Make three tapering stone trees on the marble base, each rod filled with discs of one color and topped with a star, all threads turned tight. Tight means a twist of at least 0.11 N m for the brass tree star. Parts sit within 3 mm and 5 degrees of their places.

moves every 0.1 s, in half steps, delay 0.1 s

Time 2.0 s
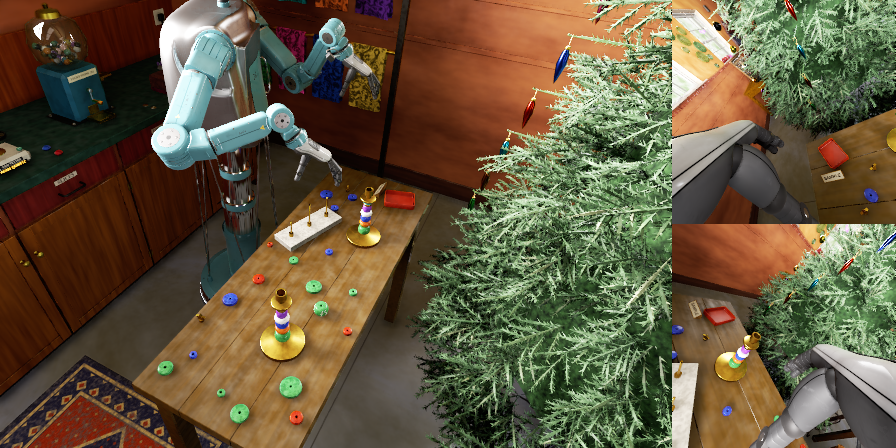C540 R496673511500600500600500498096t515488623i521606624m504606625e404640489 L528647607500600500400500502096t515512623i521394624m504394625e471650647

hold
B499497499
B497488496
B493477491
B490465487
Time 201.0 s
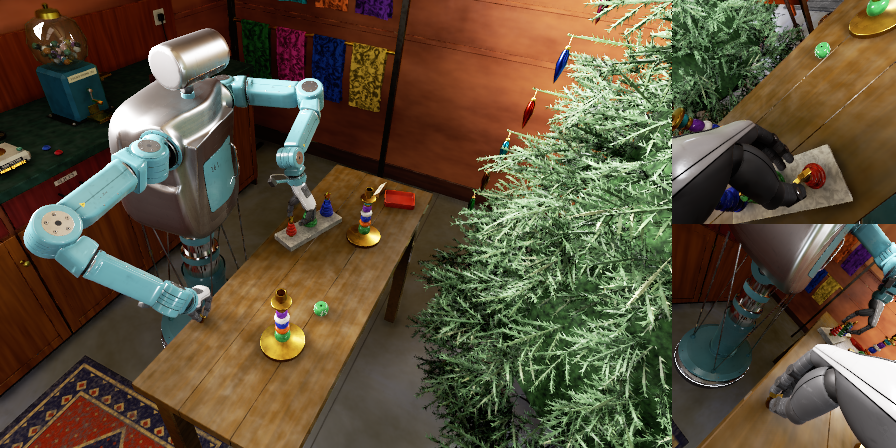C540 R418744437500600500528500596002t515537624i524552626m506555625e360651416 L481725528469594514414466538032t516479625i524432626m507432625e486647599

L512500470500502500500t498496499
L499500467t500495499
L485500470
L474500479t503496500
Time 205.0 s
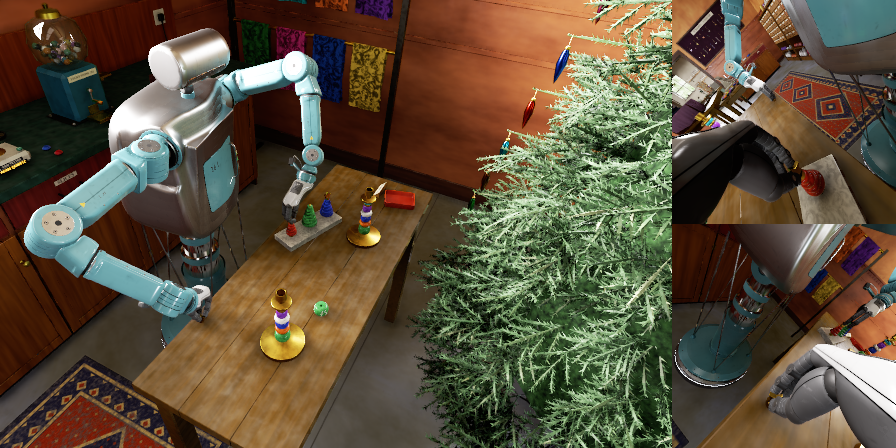C540 R418744437500600500528500596002t515537624i524552626m506555624e360651416 L476724525500600500556500583003t519463624i523442625m506447622e478622588

L500500496500516500500t494487495
hold
L500500496t494486495
Lt494485495
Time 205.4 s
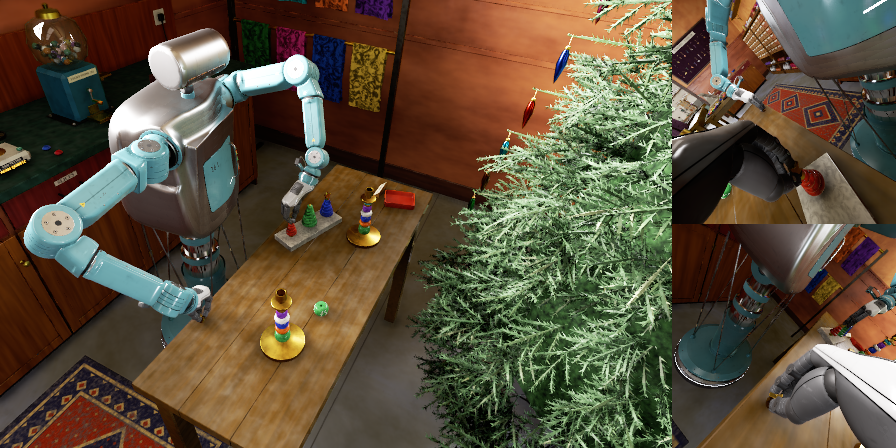C540 R418744437500600500528500596002t515537624i524552626m506555624e360651416 L476724525500600501562499579003t519464624i523442625m506447622e479623588

L500500496500496500500t496490497i500505498
L501500497500484500500t499498499i500501500e504502512
L501500497500470500500t500501500i500499500m500499500
L501500497498458501500t500502500i500498500m500498500
L502500499498450501500t500502500i500497500m500497500
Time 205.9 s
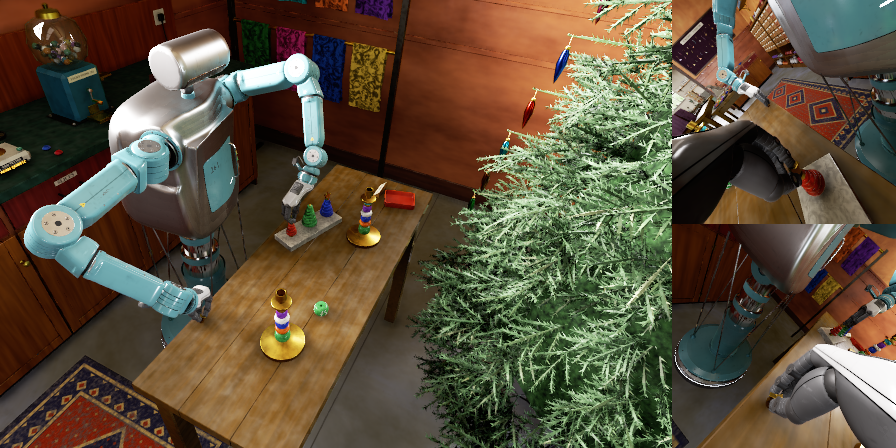C540 R418744437500600500528500596002t515537624i524552626m506555624e360651416 L476724525500600501545500589006t520466624i523441625m506446622e479622591

L501500502500444500500t499502499i500497500m500497500
L501500502499438498500t498507499i500493500m500492501
L501500502499430498500t497511500i500489500m500486502
L499500503500424500500t497510501m500487503
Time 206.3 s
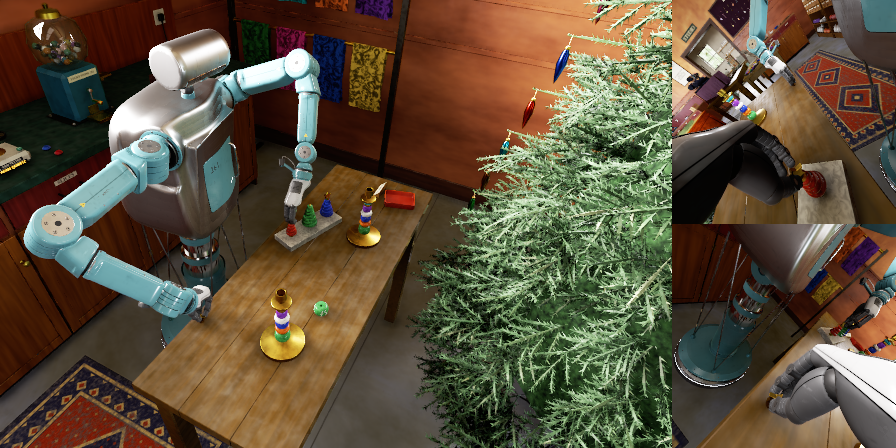C540 R418744437500600500529500596002t515537624i524552626m506555624e360651416 L476724525500600500508500600016t519470623i523436625m506441622e479621595

L501500502500414500500m500491502e519536533
L500500504499404498500t498503500i501498500e531578540
L500502509502398499500m501498500e529594517
L501500506499394498500e521602488
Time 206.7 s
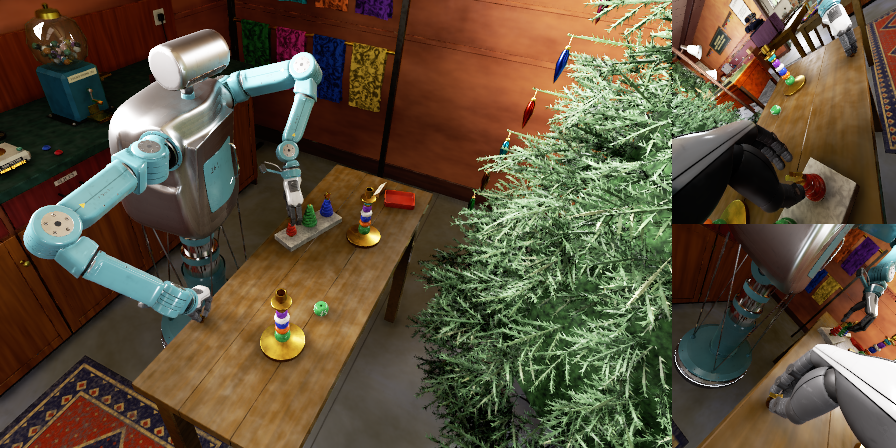C540 R418744437500600500528500596002t515537624i524552626m506555624e360651416 L476724526500600500446500584034t516478624i524429625m506429625e484633601

L499500503501390497500m500499500e511590454
L497500504501388497500
L496500502501384497500e488554412
L497500499501382497500
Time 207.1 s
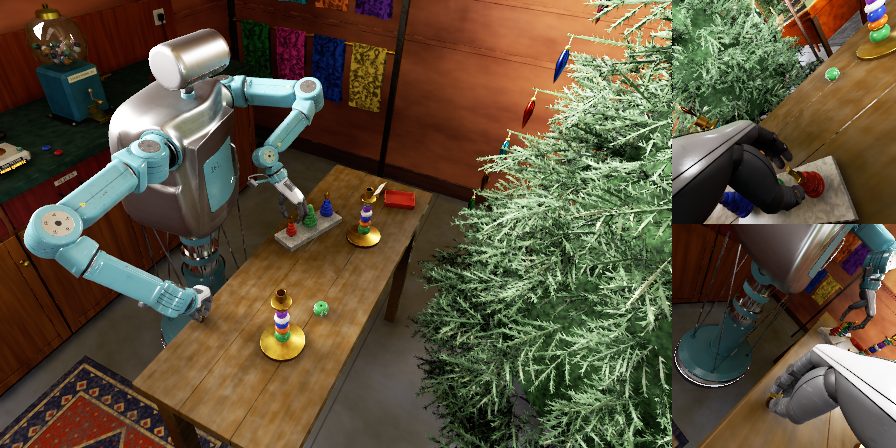C540 R418744437500600500528500596002t515537624i524552626m506555624e360651416 L475724527499600500402499519035t515478624i524428625m506428625e484649588

L498500496501386497500e477576431
L496500497501394497500
L496500500501412497500e478542455
L497500499501432497500e484504463
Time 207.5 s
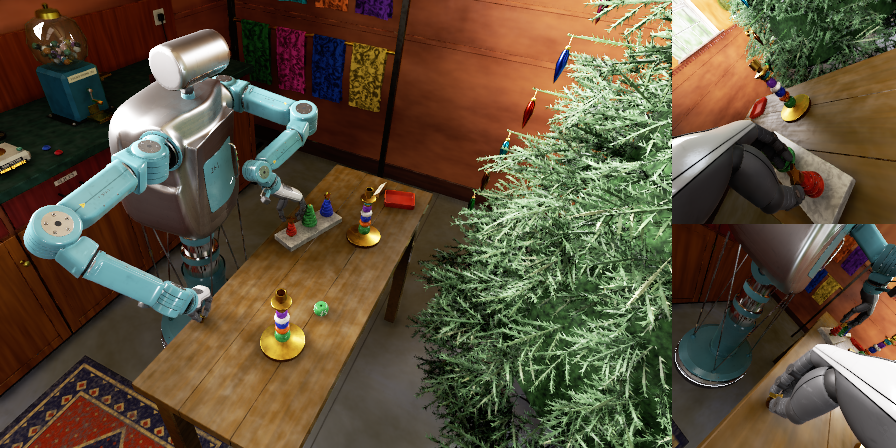C540 R418744437500600500528500596002t515537624i524552626m506555624e360651416 L474724527499600500418499443035t515478624i524428625m506428625e479662576

L499500498501452497500e488490472
L501500497499466498500
L501500497500482500500e496496491
L500500500
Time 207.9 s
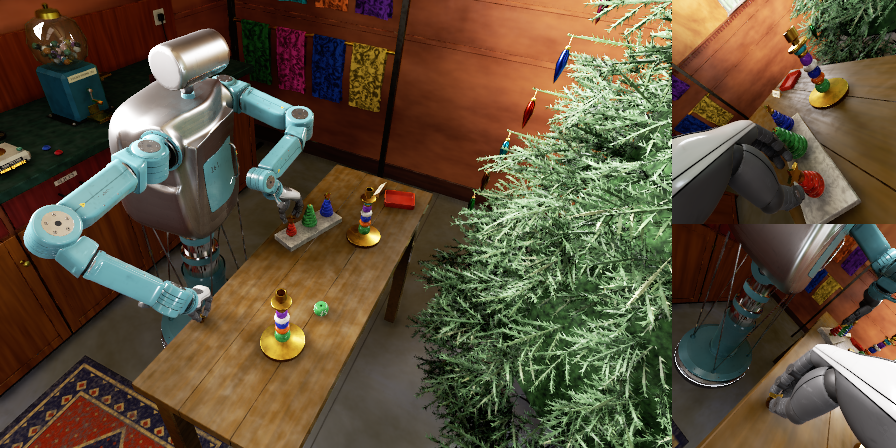C540 R418744437500600500528500596002t515537624i524552626m506555624e360651416 L474724527500600500441500419035t515478624i524428625m506428625e478661572

hold
hold
Rt502511496m500497499 L500500500500502500500t500498500i500502500m500502500
L500500500500504500500t500493500i500507500m500507500
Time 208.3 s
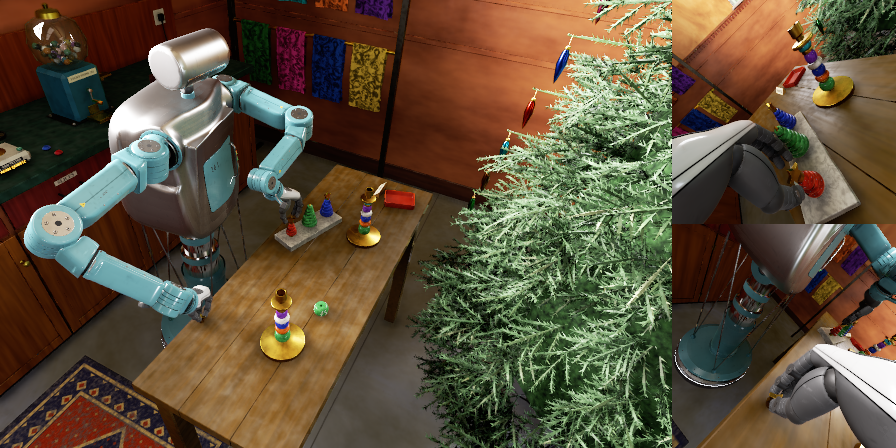C540 R418744437500600500528500596002t515537624i524552626m506555624e360651416 L474724527500600501441501419034t515478624i524429625m506429625e478660572

L502500499500504500500t500489500i500511500m500511500
L503500501500504500500t500490500i500511500m500511500
L501500502500504500500t500490500i500505500m500504500
L500500500500506500500t500498500i499500500m500504500
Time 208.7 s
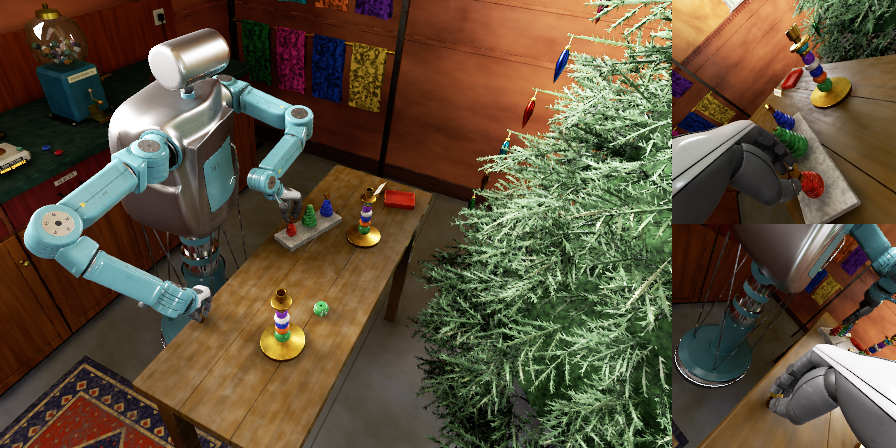C540 R418744437500600500528500596002t515537624i524552626m507556625e360651416 L474724527500600501439501421013t516468624i524439626m506440625e478660573

L500502500500512500500t500498499i499503499m500501499
L500502500500518500500t501489495i498509497m500506497e504504509
L501500502500532500500t502480492i498513496m500509496e507512519
L501500502500546500500t501478491i498513495m500509496e509516527
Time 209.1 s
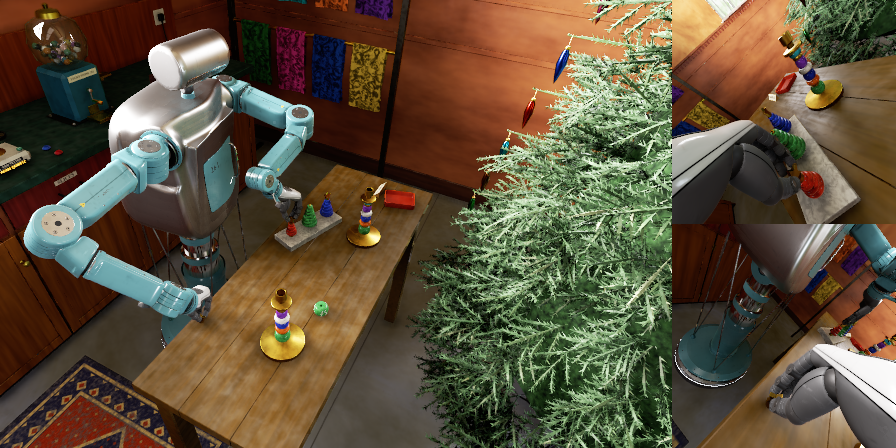C540 R418744437500600500528500596002t515537624i524552626m507556625e360651416 L474724527500600501428500430008t517466623i523439625m506445622e479661574

L503500501500554500500t500478491i498514495e511518535
L503500501500558500500t499478491i498516494m499504498e511520541
L505500502500558500500
L505500502500554500500i498517494
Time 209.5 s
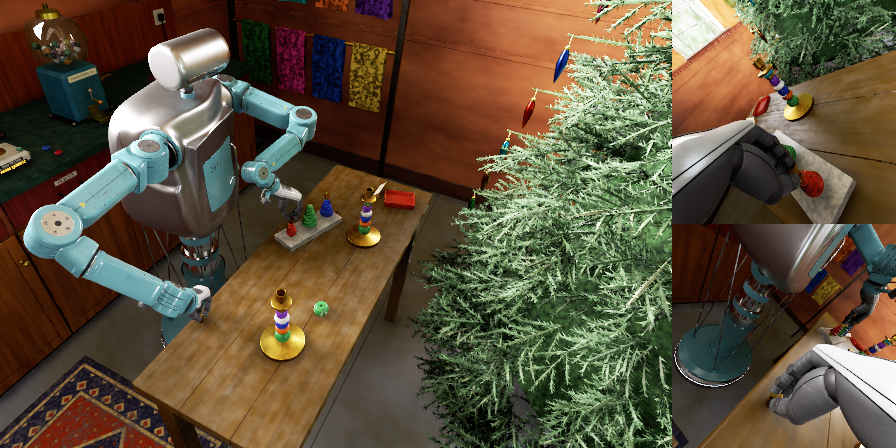C540 R418744437500600500528500596002t515537624i524552626m507556625e360651416 L474724527500600501405500468003t519464623i523439625m505452619e481664582

L504500500500548500500t498478491m500502500
L504500500500542500500
L504500500500538500500
L504500500500534500500t496479492i498516495m500499501
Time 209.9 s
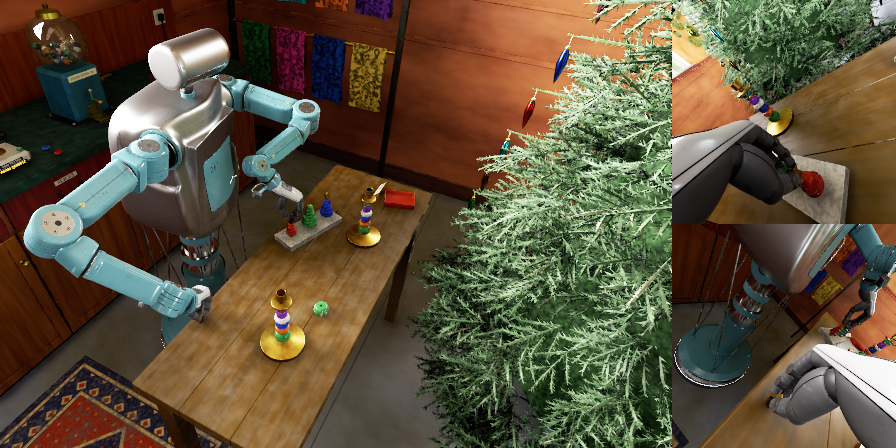C540 R418744437500600500528500596002t515537624i524552626m507556625e360651416 L475724527501600501400501494003t520465623i523439626m505454620e483660588

L504500500500530500500t494481493i499515495
L504502500498528501500t494482493i499514495m500498501
L504502498500526500500t493484494i499513496m500498501
L504502498500524500500t492485494i499512496m500497501
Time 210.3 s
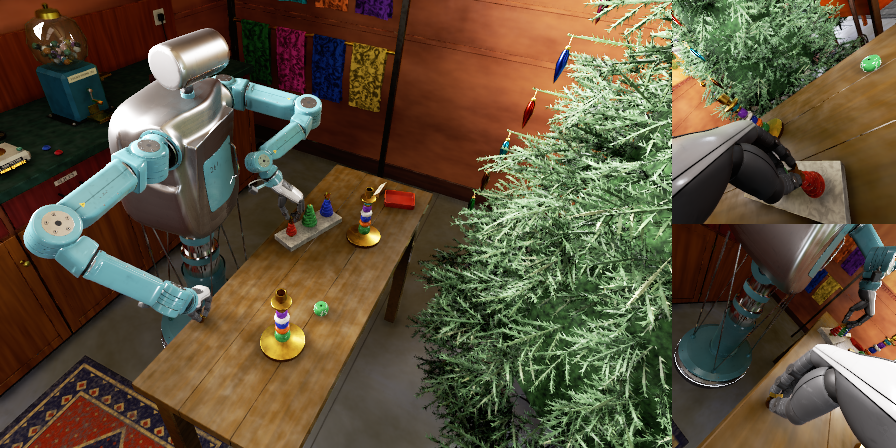C540 R418744437500600500528500596002t515537624i524552626m507556625e360651416 L475723527501600501401501515005t520466624i523439626m505451621e484658592

L504502498501520502500t491486495i499511496
L504502498501518502500t491486495
L502500499500512500500
L502500499t491483494i499512496
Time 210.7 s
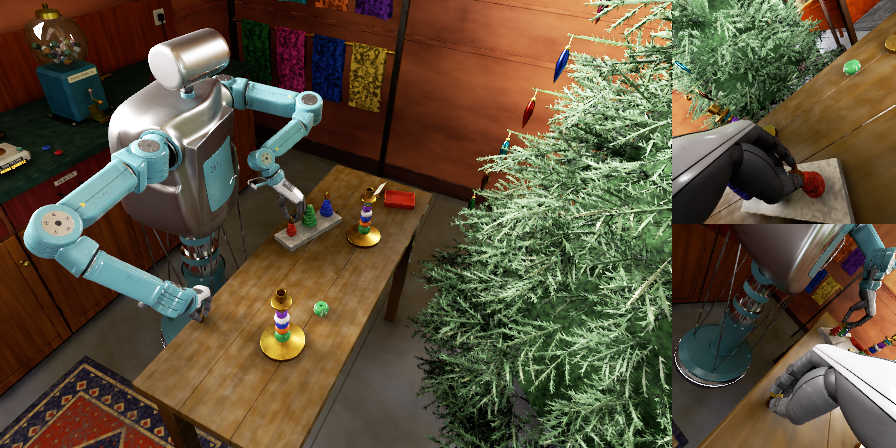C540 R418744437500600500528500596002t515537624i524552626m507556625e360651416 L475723527500600501403500524007t520467624i524438626m505450621e485657595

Lt491482493i498514495m500501499
Lt491480492m500502499
R500498500t503510497 Lt494485495i499511497m500501500
R500488500 Lt497495499i500504499
R504474503 Lt500501500i500499500m500498501
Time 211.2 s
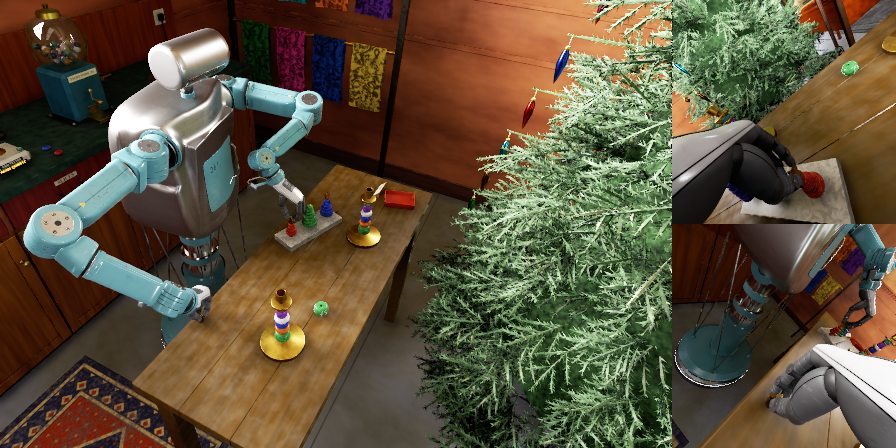C540 R418743437500600500529500596002t516537624i524552626m507556625e359651416 L475723527500600501403500524007t520467624i524438626m505451621e485657595

R519456515500502500500 Lt500502500i500499500m500497501
R537444531500508500500 L503498501t499502500i500498500m500496501
R565450555500514500500 L501498502t499502500i500498500m500496500
R586464574502520499500 L500496500t498505500i500495500m500491501
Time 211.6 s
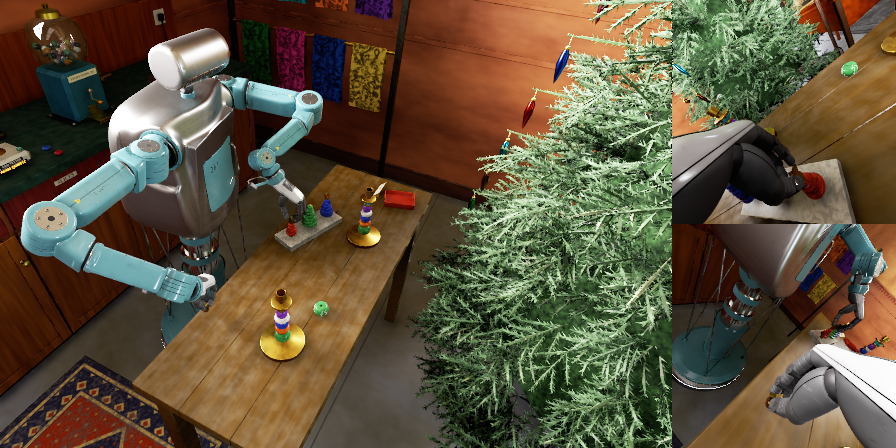C540 R428732445500600500535500594002t516537624i524552626m507556625e359650416 L475723527500600501403500525014t521470624i524435626m505446622e485656595

R594470587502522499500 L500486500t496509500i500494499m500487502
R593470593502524499500 L501470502t494509500i500496499m501488503e502478504
R588470597502524499500 L505444511t496503500m501492502e504458516
R581470601504524498500 L512426528t498499500m501495501e504448536
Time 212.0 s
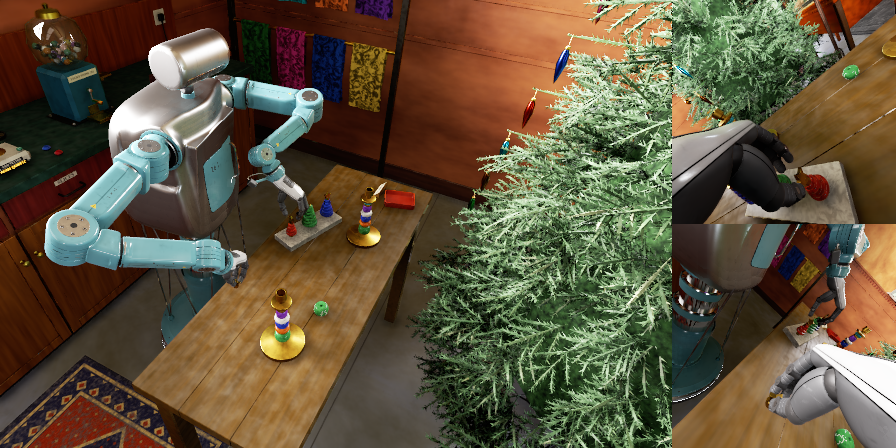C540 R445727462500600500549500587002t516537624i524552626m507556625e375653412 L476717528500600500403500525031t516478624i524430626m506434625e485652597

R575468606504524498500 L529442564e503458583
R570468610502524499500 L545470600500498500500i500501500e496474623
R567468614502524499500 L556488622e481484648
R564470616501526497500 L556498626501498502500e465492655
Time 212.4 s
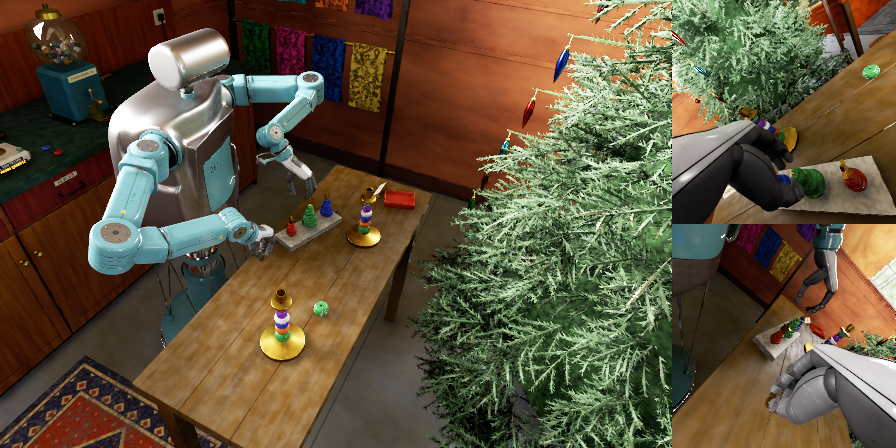C540 R462719488501600501564498577002t516537624i524552626m507556625e398656413 L486708550500600500403500524030t515476624i524431626m506431625e484645620

R561470615501526497500 L557498624500498500500e447496651
R561470615504524498500e635512556 L553500625500498500500e430500642
R563470614504524498500e631510571 L551500626500496500500e414504634
R563470614502524499500e624508588 L546500629e405508623
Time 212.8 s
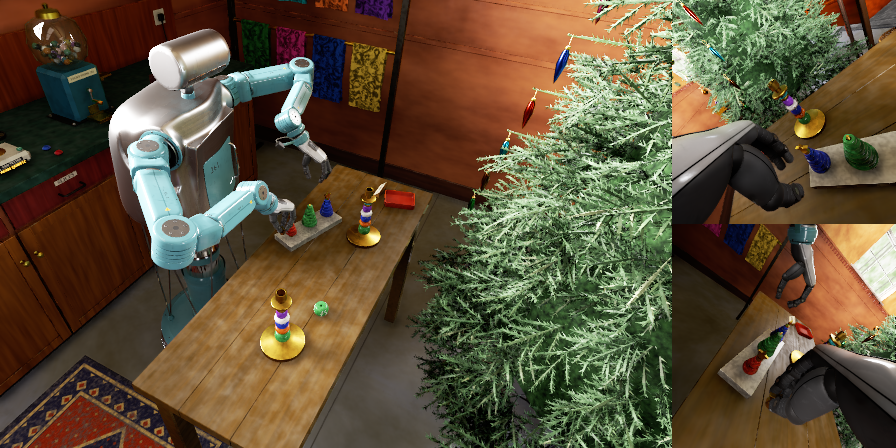C540 R473714509502600502575497566002t516537624i524552626m507556625e427659424 L495708572500600500403500523030t515476624i524431626m506431625e470645651

R559470616502524499500e614508600 L533500633
R558470612501524497500e601502606 L517502634502498499500
R552474601501522497500e582498602 L503512632
R543480583501518497500e560496589 L496526623500498500500
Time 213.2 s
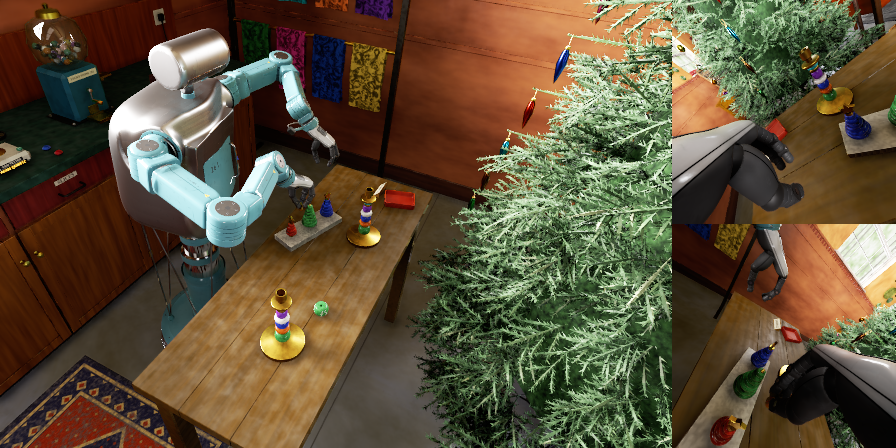C540 R487707535503600502586496551002t516537624i524552626m507556625e448660446 L500710604501600500402501522030t515476624i524431626m506431625e446649672

R528492553501510497500 L493554590
R513504527502504499500 L494574552
R506508508500502500500 L499566521
L500544504
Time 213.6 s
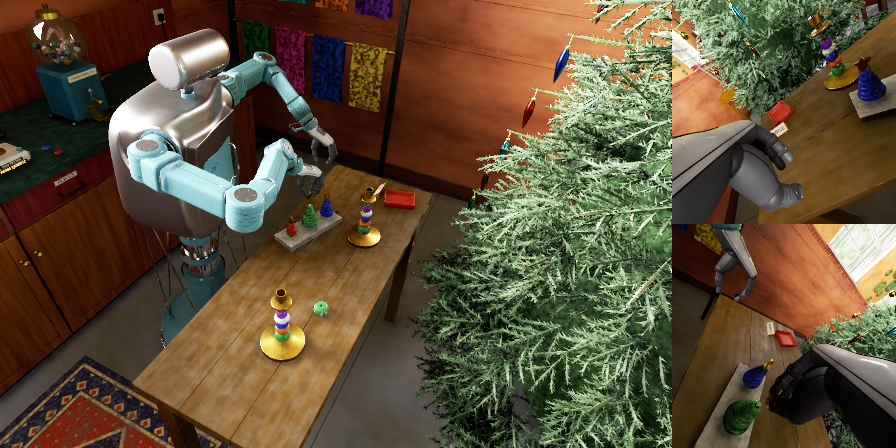C540 R490708540504600502588496548002t516537624i524552626m507556625e453660455 L499722613500600500402500521030t515476624i524431626m506431625e434653677

R501502502 L500520500
hold
L500500500500498500500
hold
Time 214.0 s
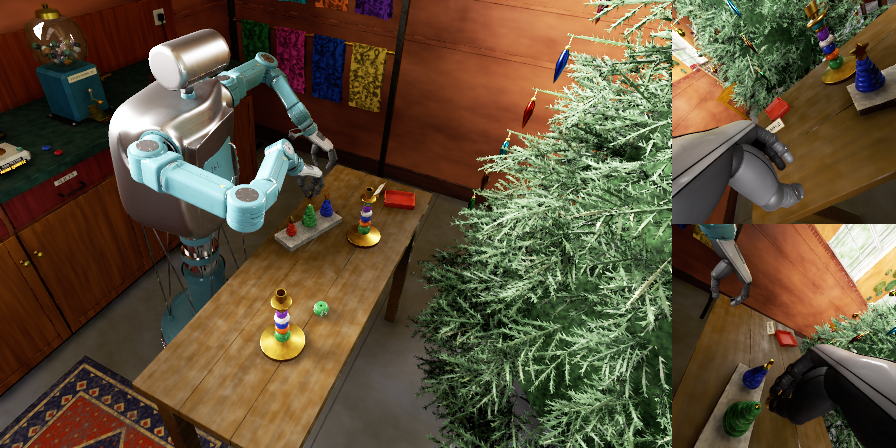C540 R490708540504600502588496548002t516537624i524552626m507556625e453660455 L499724614500600500402500521030t515476624i524431626m506431625e435653676

hold
R499508503
R501518506
R503522505
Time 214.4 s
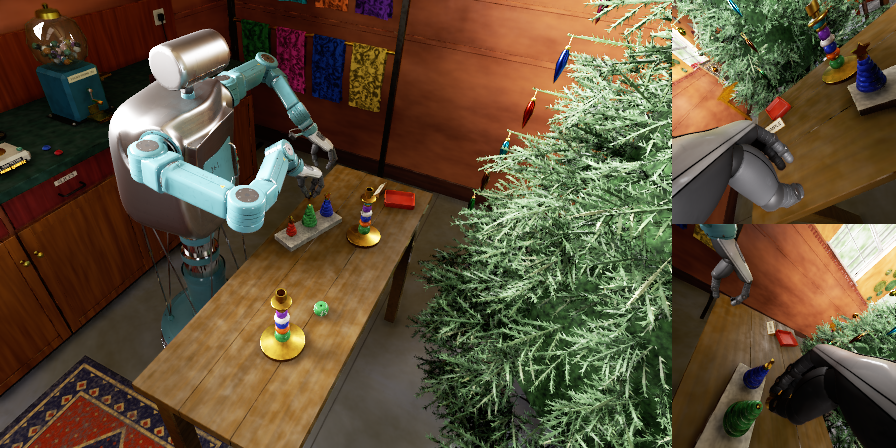C540 R490710541504600502588496548002t516537624i524552626m507556625e453661455 L499724614500600500402500520030t515476624i524431626m506431625e435653676

R501522502
R500516500
R500512500
R500510500
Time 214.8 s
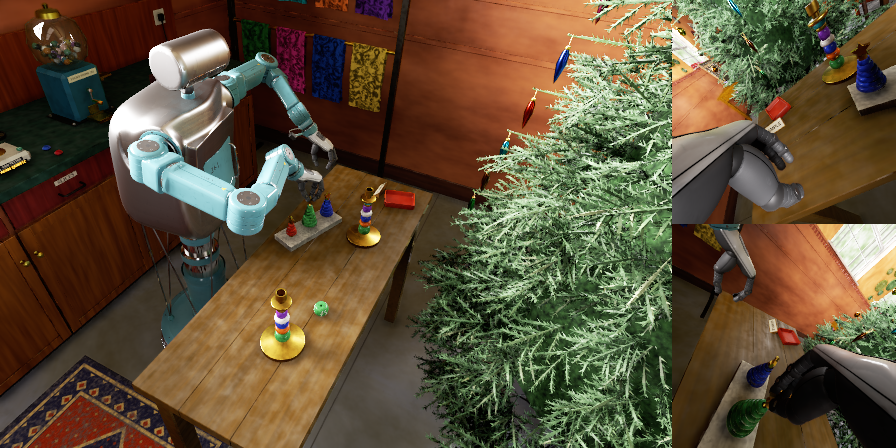C540 R490713541504600502588496548002t516537624i524552626m507556625e453664456 L499724614500600500402500521030t515476624i524431626m506431625e435653676

R500510500
R500508500
R500508500
hold
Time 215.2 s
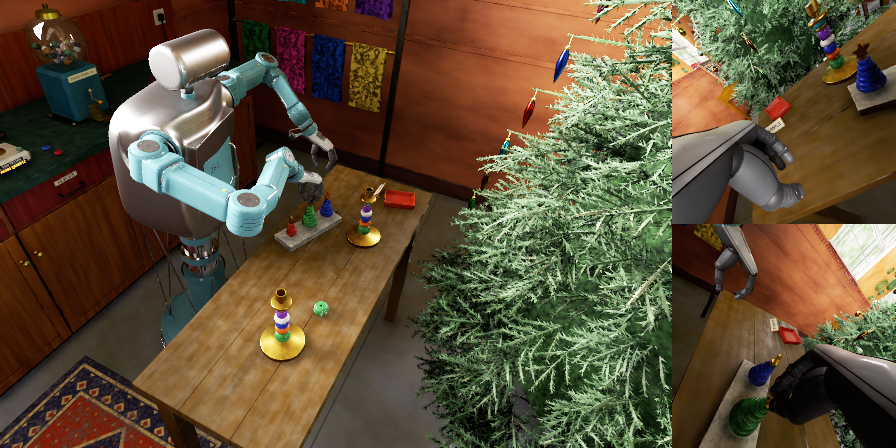C540 R490715541504600502588496548002t516537624i524552626m507556625e453665456 L499724614500600500402500521030t515476624i524431626m506431625e435653676

hold
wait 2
R499502498500506500500
R501502497500514500500
R500504500500526500500
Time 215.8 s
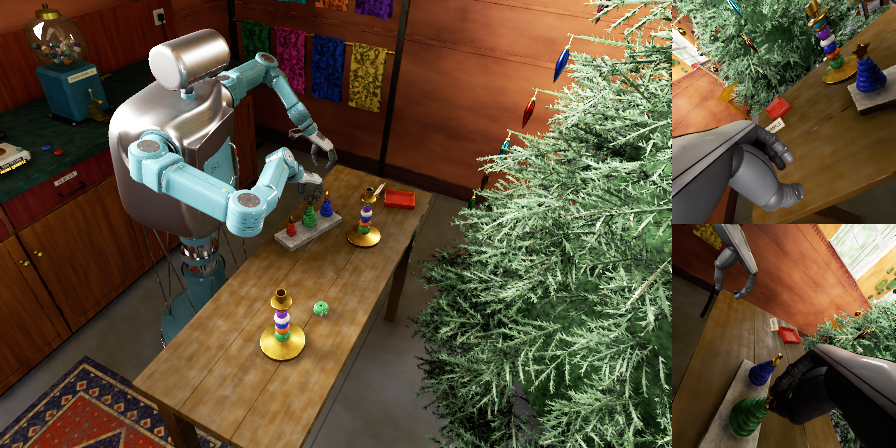C540 R490715541504600502590496544002t516537624i524552626m507556625e453665457 L499724614500600500402500520030t515476624i524431626m506431625e435653676

R500504500500538500500
R499504498500546500500e511508535
R501502497500548500500
R500500500500544500500
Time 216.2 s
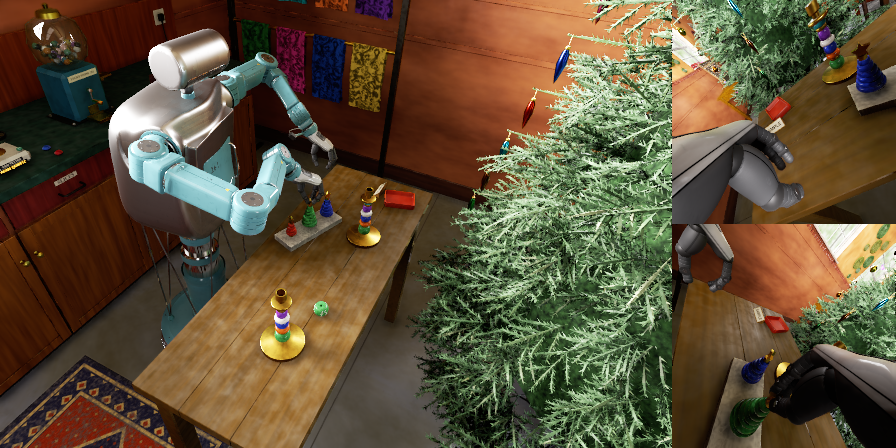C540 R490715541505600501599495515002t516537624i524552626m507556625e455667463 L499724614500600500402500521030t515476624i524431626m506431625e435653676

R500496500500536500500
R500494500500522500500
R500492500
hold
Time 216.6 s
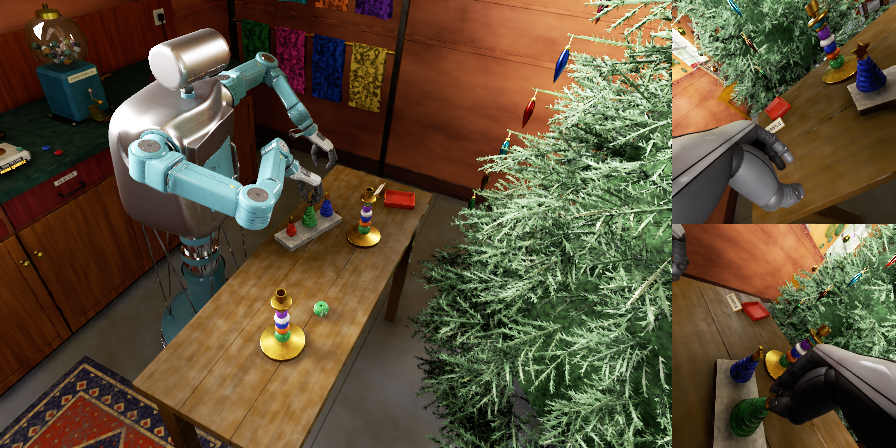C540 R490715541504600500600496498002t516537624i524552626m507556625e456669468 L499724614500600500402500521030t515476624i524431626m506431625e435653676

Rt501510497
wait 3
Rt501506498i499497499m500498499
R500498500t500501500i500499500m500499500
Rt500499500i500501500m500501500
Rt500499500i500502500m500502500
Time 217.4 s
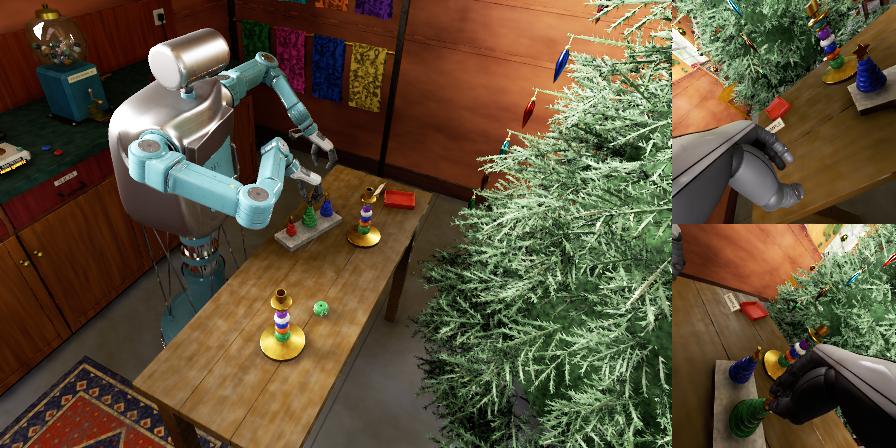C540 R490714541505600500600495498005t515535625i525553626m507557625e456668468 L499724614500600500402500520030t515476624i524431626m506431625e435653676

Rt500498500i500503500m500503500
Rt500498500i500503500m500503500
Rt500493500i500511500m500508500
Rt500491500i500513500m500510500
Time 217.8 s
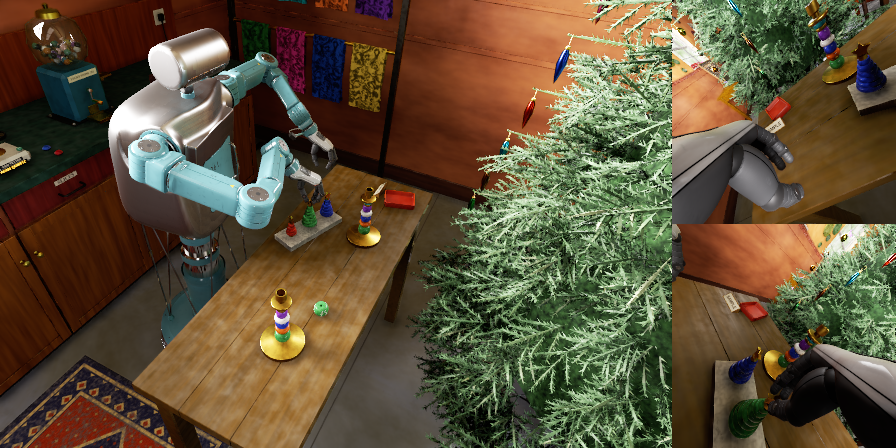C540 R490714541505600500600495498011t515532625i524557626m507561625e456668468 L499724614500600500402500520030t515476624i524431626m506431625e435653676

Rm500508500
hold
Rt500499500i499502500
hold
hold
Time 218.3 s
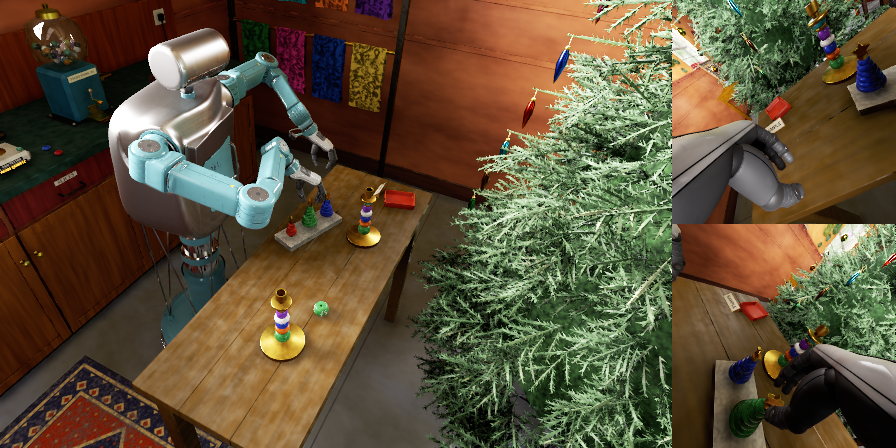C540 R490714541505600500600495498028t515525625i524568626m507568625e456668468 L499724614500600500402500521030t515476624i524431626m506431625e435653676

hold
R507502505499500507500
R519504515500502522500
R530508521501502533500
R537508517503502537500
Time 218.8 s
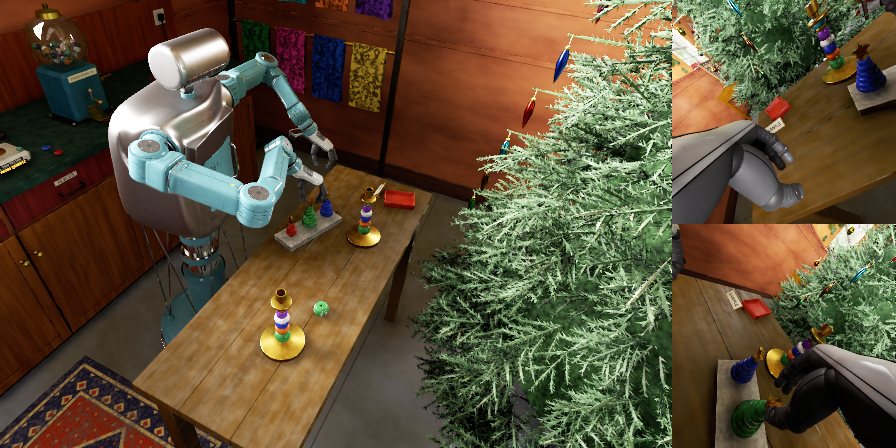C540 R493715544491600500600509497029t515524625i523568626m507568625e457668472 L499724614500600500402500520030t515476624i524431626m506431625e435653676

R538508504502500535500
R537508489501500533500
R527506478502502526500t500503499
R514502469t499504499e501490484
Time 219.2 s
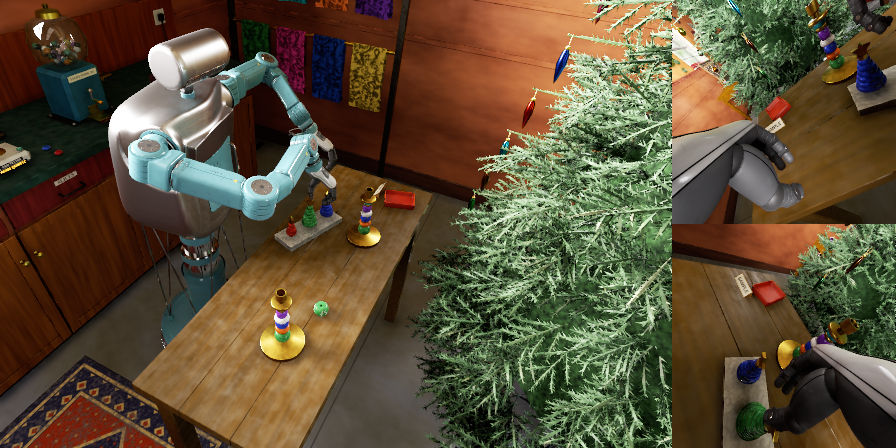C540 R499717543467594501594533496029t516524625i523568626m507568625e458667477 L499724614500600500402500520030t515476624i524431626m506431625e435653676

R497500466t499503499e497496470
R485500470500500500500e493504468
R473502482t498500500e494504474
R467502496t498499500
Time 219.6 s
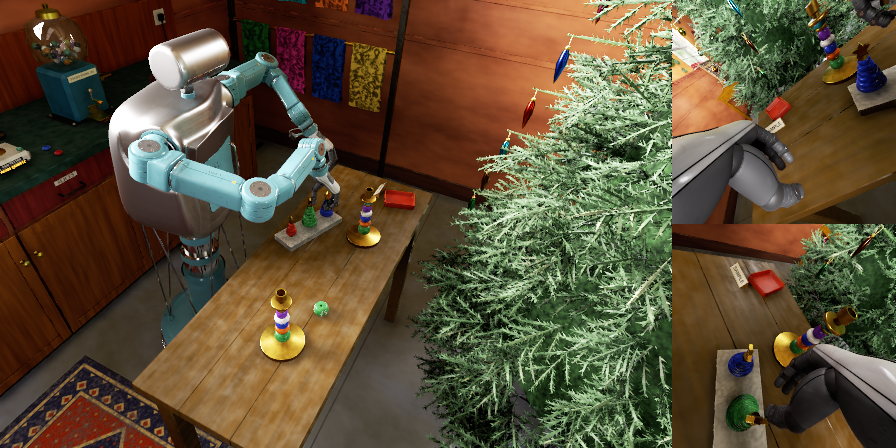C540 R496717537466594502594534496025t516529624i523568626m507568625e457667471 L499724614500600500402500521030t515476624i524431626m506431625e435653676

R469500509500502500500t497497500
R477500520
R488500530t500496501
R501500533t501496501 L500500500
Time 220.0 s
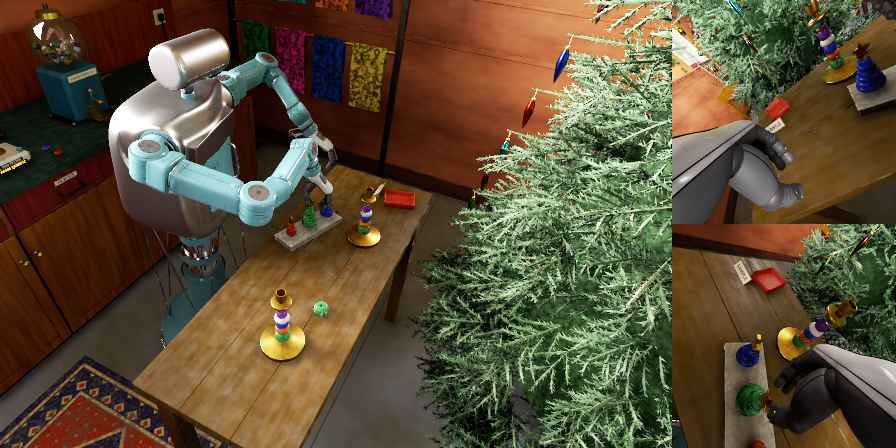C540 R492717540466594502594534495026t512527623i523568626m507568625e458668472 L499724613500600500402500521030t515476624i524431626m506431625e435653676

R514500529t502496501
R527500518500502500500t503498501
R534500506t504501500
R533500490t504503500
